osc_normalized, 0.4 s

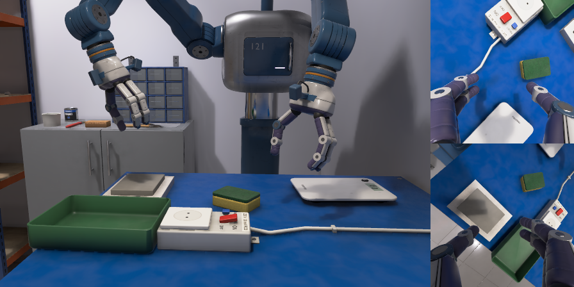R 578 -339 190, -5 35 -94, 67 70 23, 70, tips 0 -49 146, 12 38 147, -12 38 147. L 659 21 135, 9 -27 -96, -70 -70 13, 81, tips 0 50 146, 12 -48 147, -12 -48 147. Camera 1373 -98 293, -98 -6 -19, -6 100 0

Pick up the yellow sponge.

[0.263, 0.147, -0.278, 0.262, 0.147, -0.590, 0.33, 0.000, 0.077, 0.000, 0.000, -0.042, 0.001, 0.000, -0.042, 0.001, -0.061, -0.167, -0.104, -0.174, -0.171, -0.625, -0.14, 0.000, -0.033, -0.005, 0.000, -0.010, -0.002, 0.000, -0.010, -0.002]
